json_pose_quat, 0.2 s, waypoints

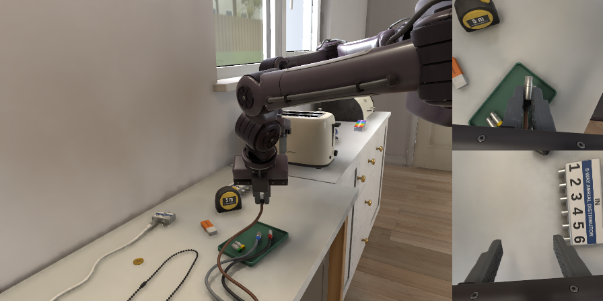R 481 -159 108, 0 34 -94, 86 -48 -17, 63. L 497 135 108, 0 -47 -88, -100 -2 0, 10. Base. Camera 457 796 422, 17 -94 -29, -99 -16 -5
{"right": {"position": [0.481, -0.159, 0.108], "rotation": [0.148, -0.855, -0.490, -0.085], "gripper": 0.063}, "left": {"position": [0.497, 0.135, 0.108], "rotation": [0.171, 0.692, -0.680, 0.172], "gripper": 0.010}, "base": [0.000, 0.000, 0.000]}

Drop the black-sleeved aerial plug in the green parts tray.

{"right": {"position": [0.477, -0.157, 0.112], "rotation": [0.150, -0.854, -0.491, -0.084]}, "left": {"position": [0.499, 0.146, 0.069], "rotation": [0.172, 0.676, -0.696, 0.170], "gripper": 0.000}}
